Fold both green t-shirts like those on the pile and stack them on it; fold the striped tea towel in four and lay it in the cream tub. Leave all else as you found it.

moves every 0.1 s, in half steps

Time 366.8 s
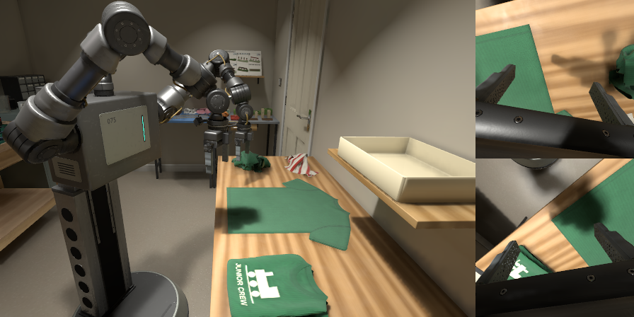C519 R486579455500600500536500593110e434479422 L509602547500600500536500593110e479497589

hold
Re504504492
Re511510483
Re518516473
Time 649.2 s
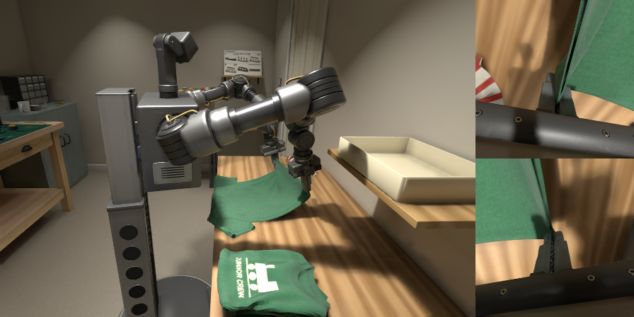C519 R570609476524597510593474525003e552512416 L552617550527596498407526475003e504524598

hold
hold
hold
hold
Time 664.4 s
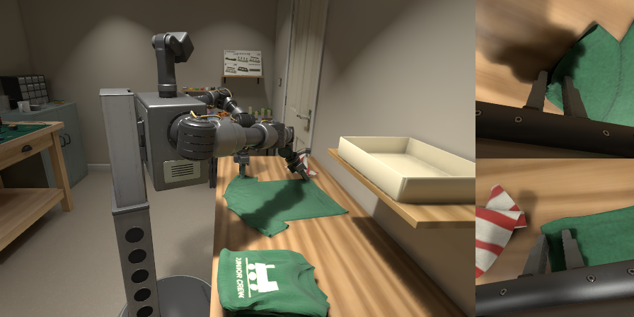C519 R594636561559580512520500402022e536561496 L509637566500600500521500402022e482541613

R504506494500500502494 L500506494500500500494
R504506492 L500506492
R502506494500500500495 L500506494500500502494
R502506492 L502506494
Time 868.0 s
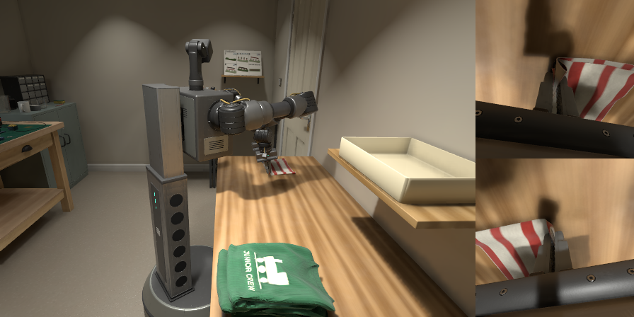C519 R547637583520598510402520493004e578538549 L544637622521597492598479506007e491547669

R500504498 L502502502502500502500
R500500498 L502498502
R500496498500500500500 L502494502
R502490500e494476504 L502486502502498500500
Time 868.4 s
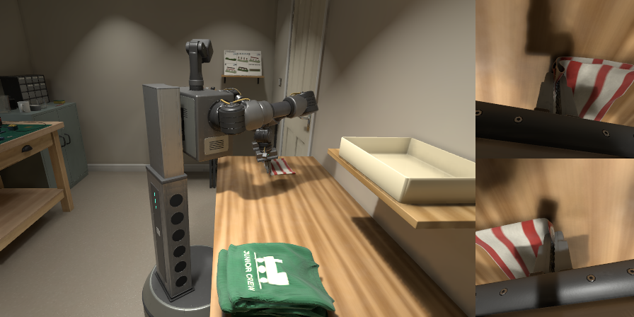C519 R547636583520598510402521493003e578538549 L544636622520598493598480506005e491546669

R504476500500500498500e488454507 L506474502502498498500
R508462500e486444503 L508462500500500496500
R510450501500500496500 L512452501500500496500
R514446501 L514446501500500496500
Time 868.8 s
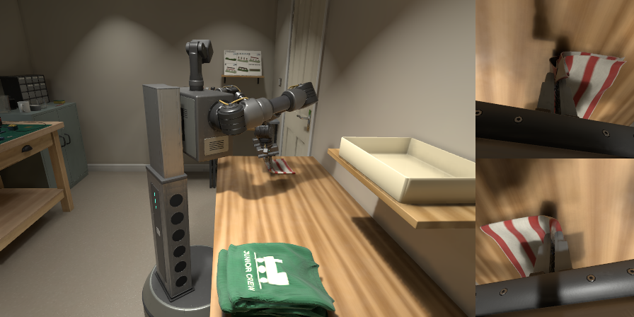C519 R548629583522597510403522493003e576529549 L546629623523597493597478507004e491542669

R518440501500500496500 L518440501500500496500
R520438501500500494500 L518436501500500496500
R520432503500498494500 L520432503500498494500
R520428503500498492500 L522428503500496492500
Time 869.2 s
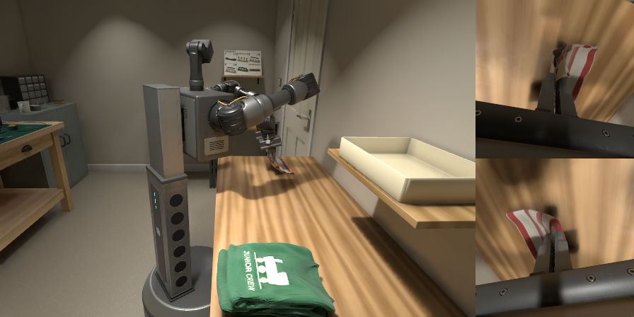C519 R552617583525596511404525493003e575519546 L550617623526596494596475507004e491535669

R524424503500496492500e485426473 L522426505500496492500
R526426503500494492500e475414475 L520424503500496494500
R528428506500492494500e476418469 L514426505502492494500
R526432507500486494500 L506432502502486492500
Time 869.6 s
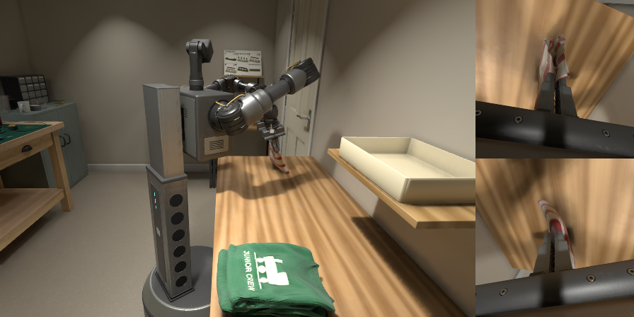C519 R557603584529595512405530489003e572505541 L553603624530595495595470511004e489526668

R526436509502480494500 L498436502502480492500
R525438511502474492500 L492438504502474494500e486450493
R525442515502472492500 L486440505502470494500e485438487
R523444515502470494500 L482446505502470494500e483430483
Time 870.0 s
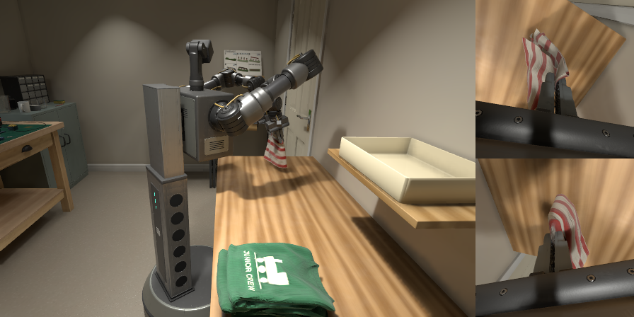C519 R562592586530594518410534474003e571497532 L551592625535594502590466526004e487517667

R523448517502470494500 L478448503502470494500e481426479
R521452517502470494500 L478452503502470494500e481428475
R519458519502470494500 L480456501502470496500e485438473
R517458519502470496500 L482460501502470496500e488442469
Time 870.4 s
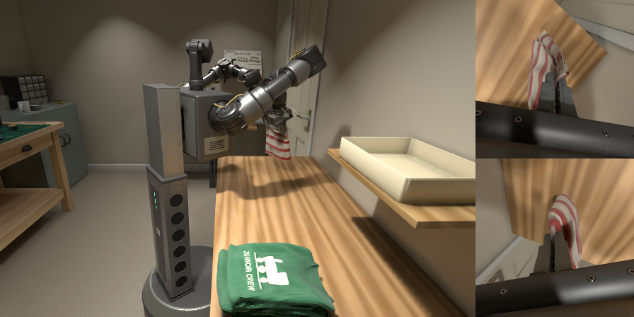C519 R565583590529592525418538458003e572493525 L547583625537592511582462543004e483504662

R515462519502470498500 L482462499502470498500e488442463
R515462519502470498500 L480464497502470498500e488444461
R513464521502470498500 L480464497502470498500e488446459
R511466523504470496500 L478466495502470498500e488446457
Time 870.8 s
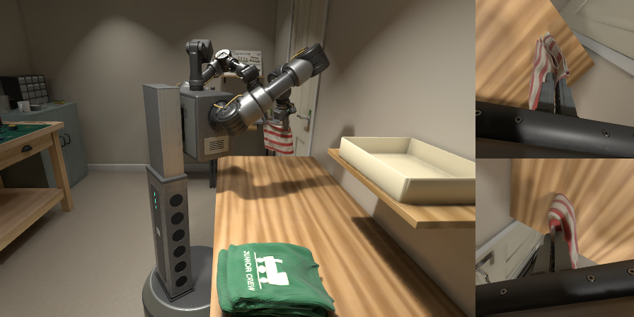C519 R568576593525592531428539443003e573492519 L544576625536591519572460557004e481493656

R511470525504470496500 L478468495502470498500e490450455
R509472525502470496500 L478470493502470498500e489452453
R509474525502470498500 L478474493502470498500e489454449
R507478522502470498500 L480478493502472498500e490462455
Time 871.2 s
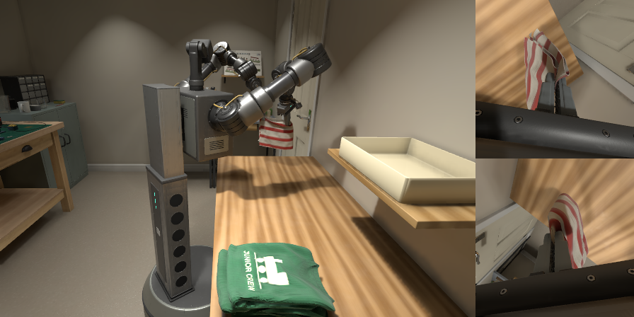C519 R570571598520591537441541431003e573492516 L540571624533591527559458569004e479484647

R503486516502480498500 L484486495502480498500
R502494506
hold
R500500502500500500500
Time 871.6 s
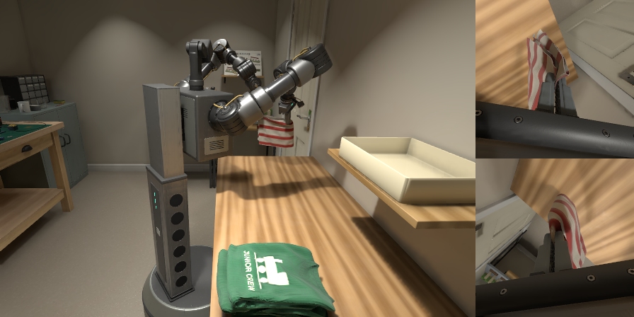C519 R570570599518590539446542427003e574493515 L538570623531590529554458573004e479481643

L500500500
hold
hold
hold
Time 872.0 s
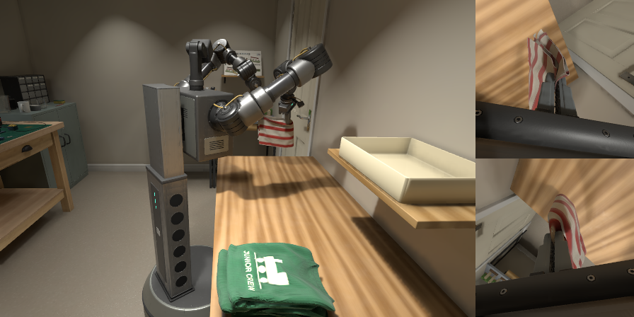C519 R570570599518590539446542427003e574493515 L538569623531590529554458573004e479481643

hold
hold
hold
hold
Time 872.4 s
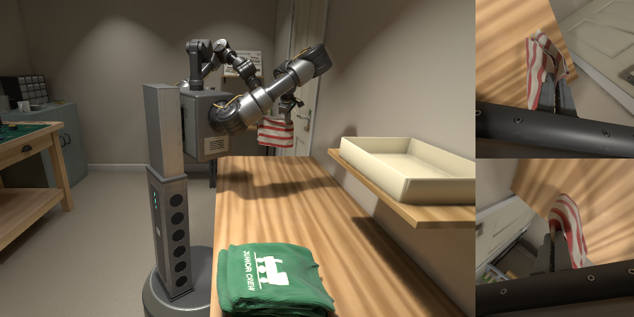C519 R570570600518590539446542427003e574493515 L538570623531590529554458573004e479481643

hold
hold
hold
hold
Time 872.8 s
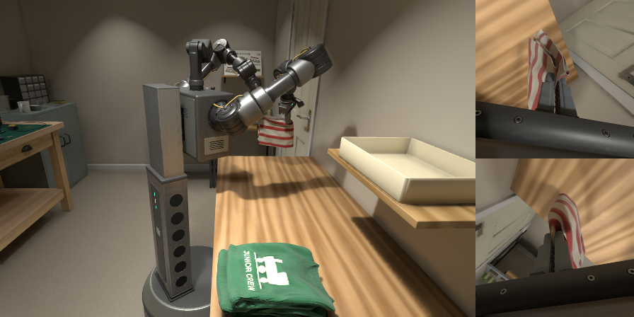C519 R570570600518590539446542427003e574493515 L538570623531590529554458573004e479481643

hold
hold
hold
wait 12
R500496500 L500496500
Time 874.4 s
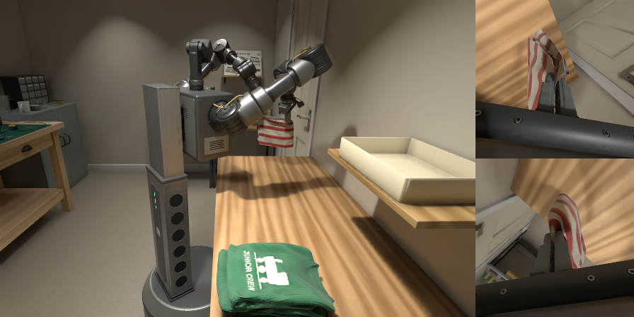C519 R570570600518590539446542427003e574493515 L538570623531590529554458573004e479481643

R500488500e500488498 L500490500e500490500
R500478500e500478498 L500478500e500480500
R498468498e500466500 L500468500e500468500
R498460498e500460500 L498460500e500460500
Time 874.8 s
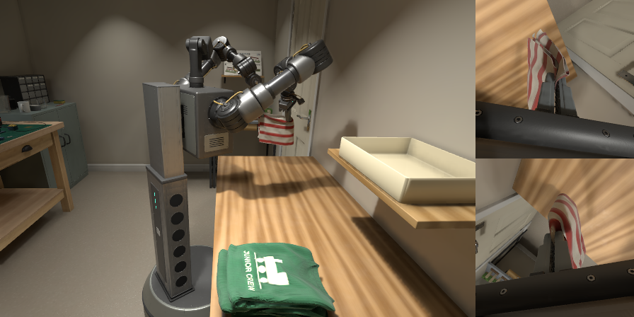C519 R570565599518590539446542427003e574489515 L538565623531590529554458573004e478478643

R500450500e498452498 L498450500e498452500
R500440500e498448498 L498440500e494448500
R500444500e498450498 L500444500e496450500
R498450500e500452500 L500452500e500452500
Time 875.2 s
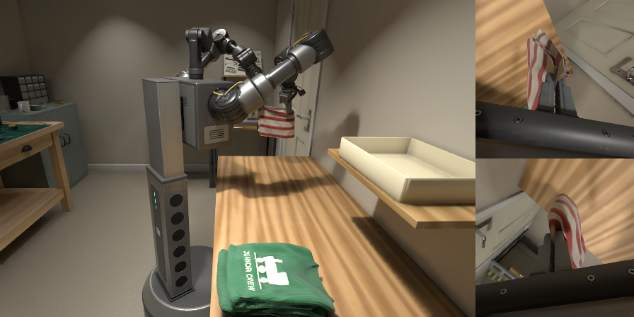C519 R570555599518590539446542427003e573480514 L538555623531590529554458573004e478469643

R500452500e500452500 L500452498e500452500
R500452500e500452500 L500450500e500452500
R500454500e500454500 L500452500e500452500
R500452500e500452500 L500452500e500452500
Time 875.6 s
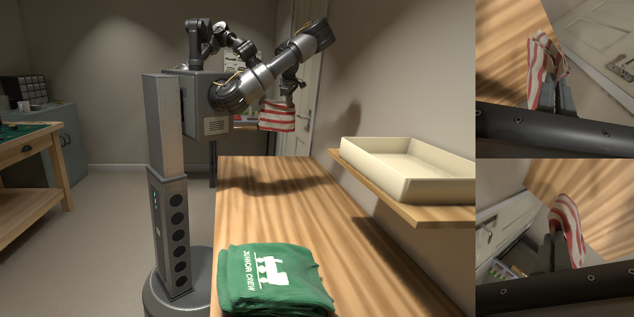C519 R570547599518590539446542427003e573471514 L538547623531590529554458573004e478460643

R500454500e500452500 L500454500e502452500
R500452500e500452500 L500452500e500452500
R498454500e500452500 L500454500e500452500
R498450500e500452500 L500452500e500452500
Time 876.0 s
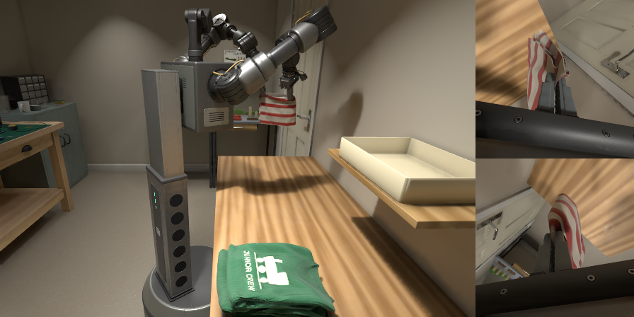C519 R570538599518590539446542427003e573462514 L538538623531590529554458573004e478451643

R500452500e500452500 L498454500e500452500
R500450500e500452500 L498450500e500452500
R500454500e500454500 L498454500e500454500
R500452500e500454500 L500452500e500452500
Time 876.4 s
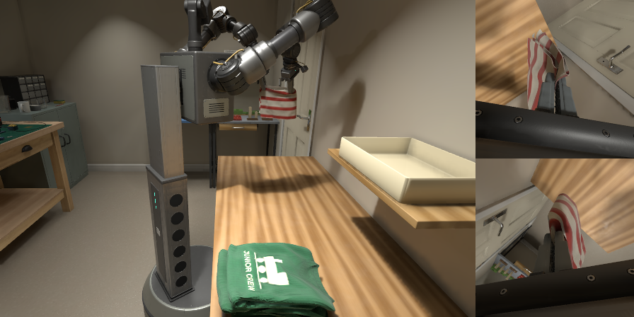C519 R570528599518590539446542427003e573453514 L538528623531590529554458573004e478442643

R500452500e500452500 L500452500e500452500
R500452500e500452500 L500452500e500452500
R498454500e500452500 L500452500e500452500
R498452500e500452500 L500452500e500454500
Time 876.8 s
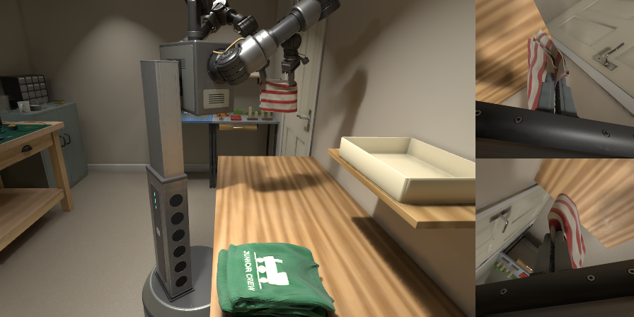C519 R570519599518590539446542427003e573444514 L538519623531590529554458573004e478433643

R500452500e500454500 L500452500e500454500
R500454500e500454500 L500456500e502454500
R500456500e502454500 L500456500e502454500
R500454500e502452500 L500454498e502452500
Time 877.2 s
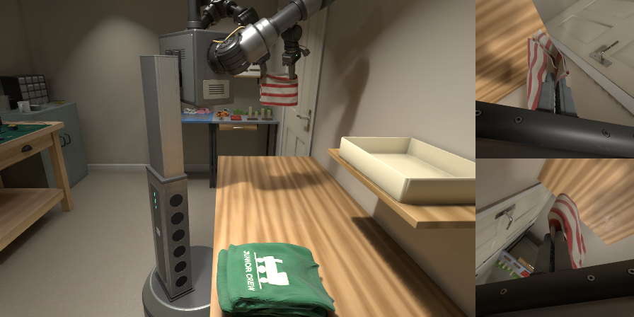C519 R570511600518590539446542427003e573435514 L539511623531590529554458573004e478424643

R500458500e502456500 L498458498e504454500
R500466500e504460502 L498466500e506460500
R498478498e502472502 L498478500e504472502
L500488500
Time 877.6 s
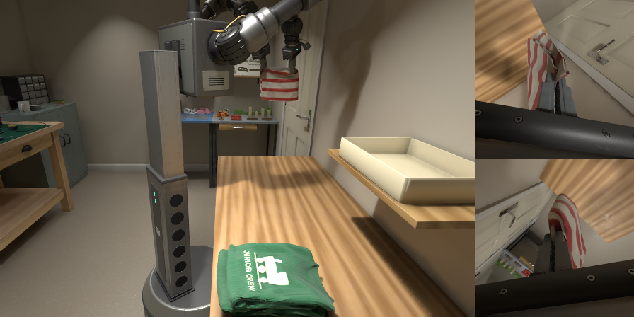C519 R570505599518590539446542427003e574428515 L538505623531590529554458573004e479417643

R500496500
hold
hold
hold
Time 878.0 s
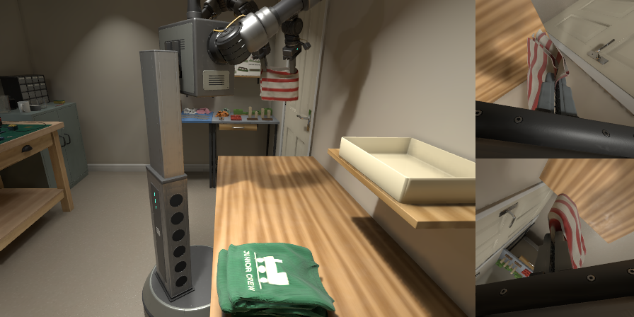C519 R570505599518590539446542427003e574428515 L538505623531590529554458573004e479417643

hold
hold
hold
hold
B500500499
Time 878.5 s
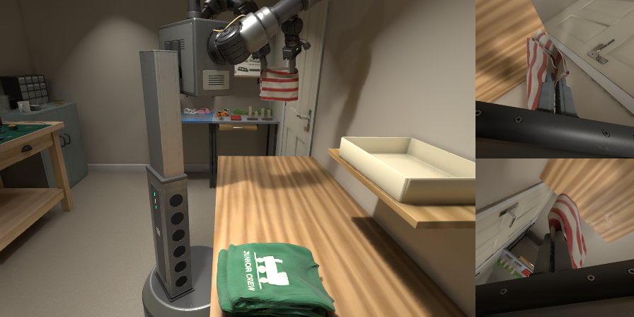C519 R570505599518590539446542427003e574428515 L538505623531590529554458573004e479417643

B500500496
B500500490
B500500484
B500500478
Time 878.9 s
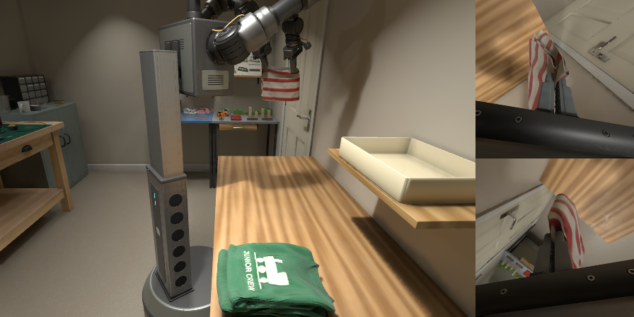C519 R571505597519590539444542429003e573428512 L540505621532590528556458571004e481417642

B500500473
B500500467
R500498496 B500500463
L500500498 B500500458
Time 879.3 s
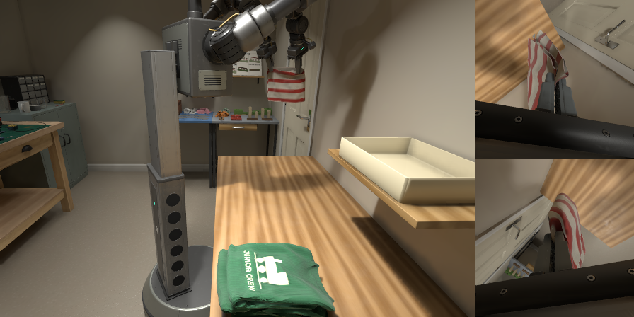C519 R576505585522590537438542434003e570428500 L547505612534590525562458566004e490416639

B500500453
B500500448
R500500498 L500498498 B500500443
B500500439
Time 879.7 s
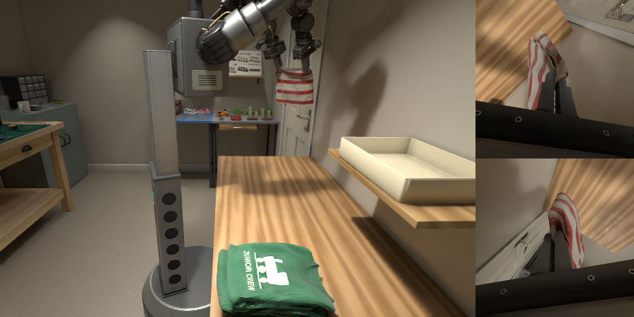C519 R581505566527590533429542443003e563428483 L556505597538590520571458557004e503417631

L500498498 B500500434
B500500432
B500500428
B500500425
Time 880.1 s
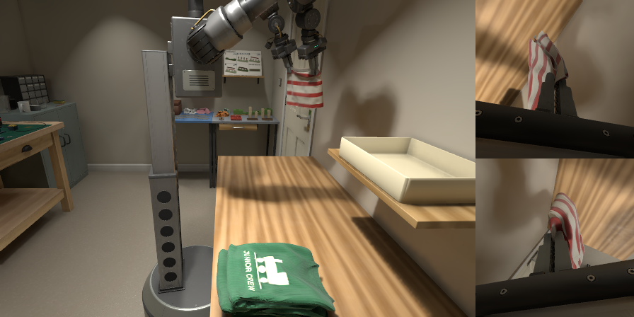C519 R583505539533590527420542458003e549428461 L565505574541590513580458542004e520417618

R498498498 B500500421
B500500418
B500500415
B500500414
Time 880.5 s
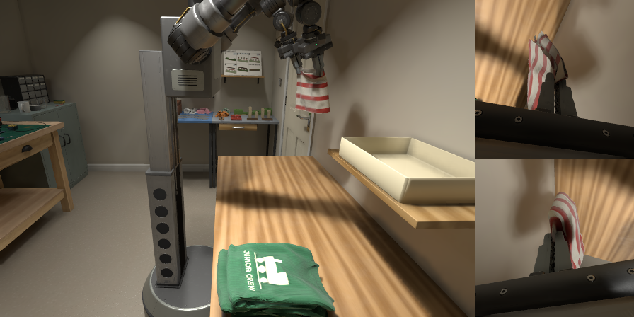C519 R579505507538590519412542478003e528428439 L569505546543590503588458522004e535417599

B500500412
B500500410
L498500500 B500500409
B500500408
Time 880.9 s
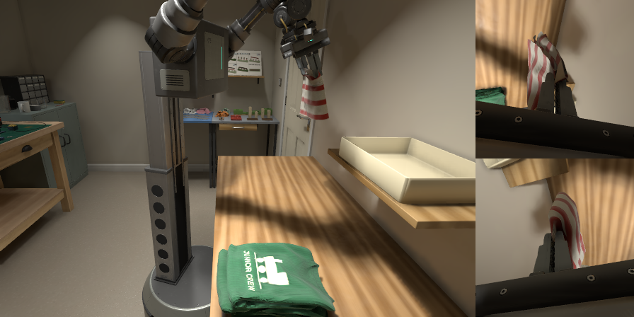C519 R566505475542590509409542500003e499428422 L566505515542590492591458500004e547417575

B500500409
B500500407
B500500408
B500500409
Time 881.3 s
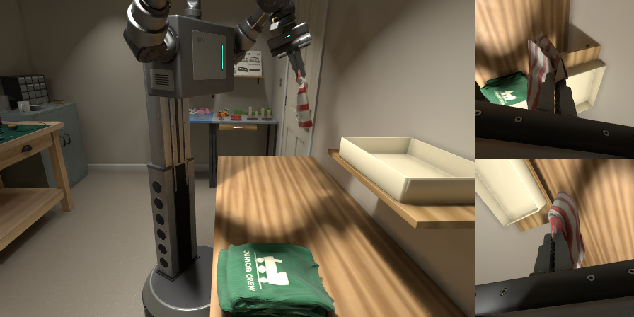C519 R544505446543590498413542524003e467428412 L555505484539590482587458476004e552417547

B500500409
B500500410
B500500411
B500500414
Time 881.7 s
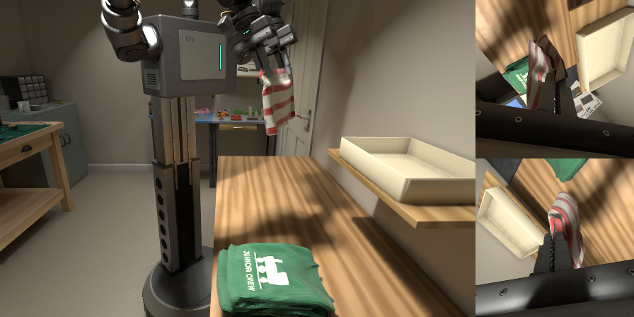C519 R520505426541590488420542543003e433428411 L539505461533590473580458457004e550417520

L500498502 B500500415
B500500417
B500500421
B500500425
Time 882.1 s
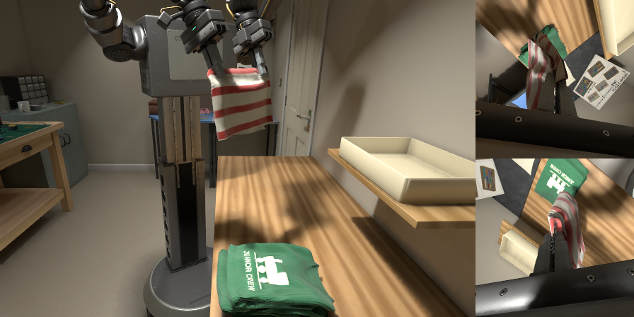C519 R487505410537590478434542563003e402428417 L515505439525590465566458437004e542417496

B500500428
B500500430
B500500435
B500500438
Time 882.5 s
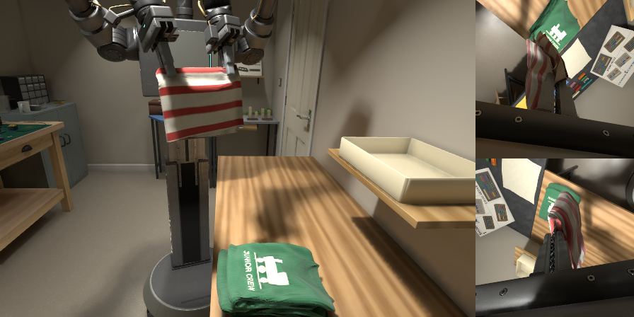C519 R460505405531590471448542574003e379428428 L493505427518590461552458426004e531417478

R502500500 B500500443
L502500502 B500500448
B500500452
B500500457
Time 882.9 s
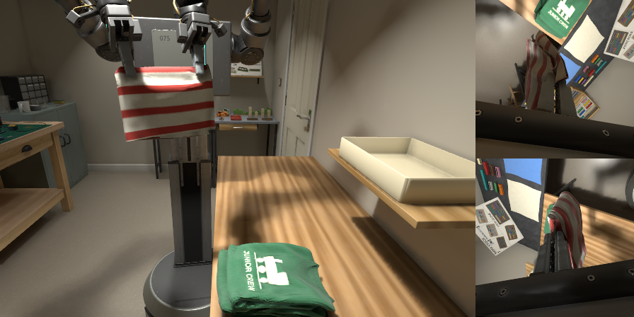C519 R439505404527590466460542581003e362428440 L475505422512590459540458419004e520417466

B500499462
B500499467
B500499473
B500499478
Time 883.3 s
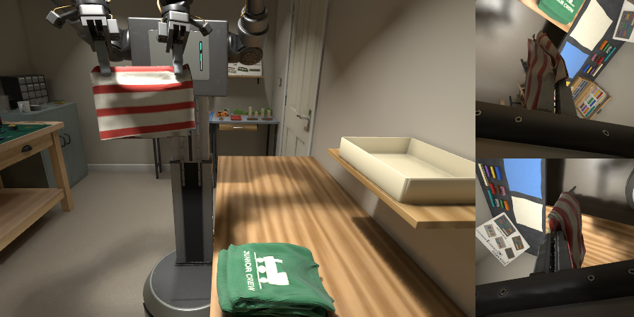C519 R427505405524590464467542585003e353428448 L464505419508590458533458415004e513417459

R504498500 B500499484
L504498500 B500499489
B500499494
L504500500 B503499498
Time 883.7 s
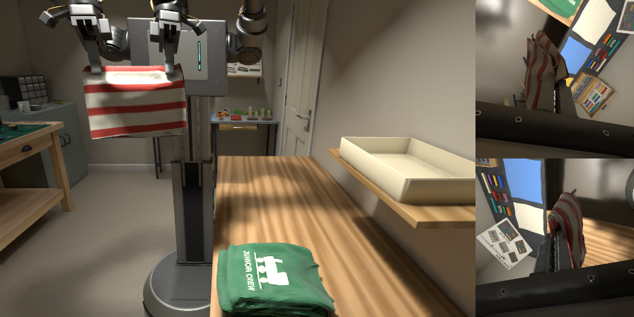C519 R422505406522590463471542586003e350428452 L459504419506590458529458414004e510416456

R502500500 B511499500
B523500501
B534500503
B544500505
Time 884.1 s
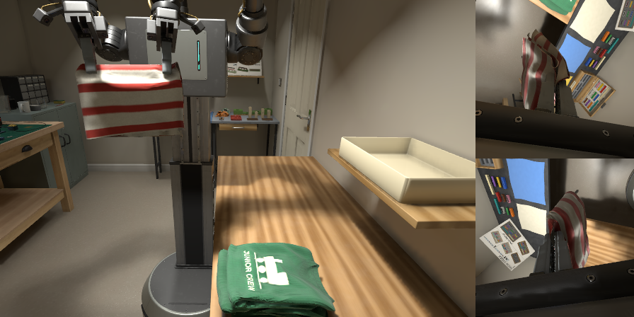C519 R421504402522590462472543586003e350428444 L458504415506590457528457414004e510417448

B552500504
R502504492502500500500 B559500504
B565500504
L500498502 B568500503
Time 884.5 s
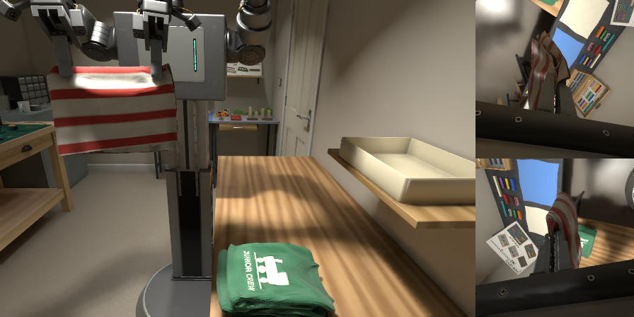C519 R422505375522590463471542586003e350428420 L459504388506590457529458414004e510417425

B568501503
B569501503
B565501502
B561500499
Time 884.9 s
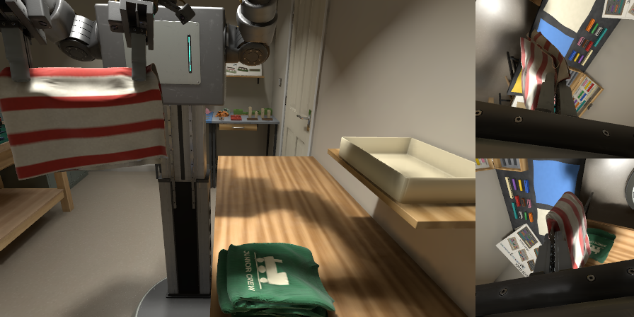C519 R423505347522590464471542586003e351428392 L460505359506590458529458414004e511417398

R500498504 B555500499
B548500500
B538500502
B528500501
